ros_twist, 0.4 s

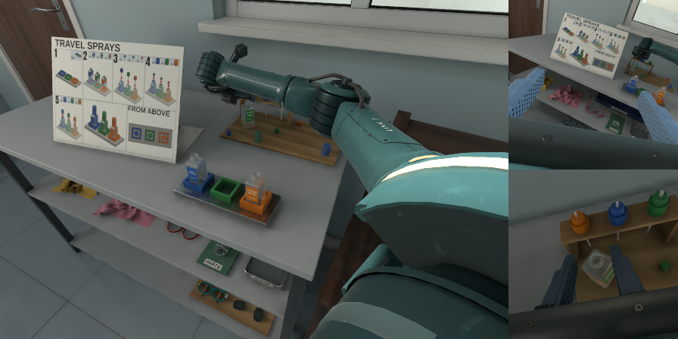R 653 -512 115, 32 -72 -61, -91 -41 0, 39. L 342 312 284, 71 -70 -7, -70 -71 3, 110. Base. Head -41 40. Camera 93 -56 430, 57 -50 -64, -66 -75 0

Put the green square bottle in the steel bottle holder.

right_twist: {linear: {x: 0.008, y: -0.020, z: -0.035}, angular: {x: 0.00, y: 0.00, z: 0.01}}
right_gripper: {position: 0.039}
left_twist: {linear: {x: 0.000, y: 0.000, z: 0.000}, angular: {x: 0.00, y: 0.00, z: 0.00}}
left_gripper: {position: 0.110}
cmd_vel: {linear: {x: 0.000, y: 0.000}, angular: {z: 0.000}}
head: {pan: 0.00, tilt: 0.00}
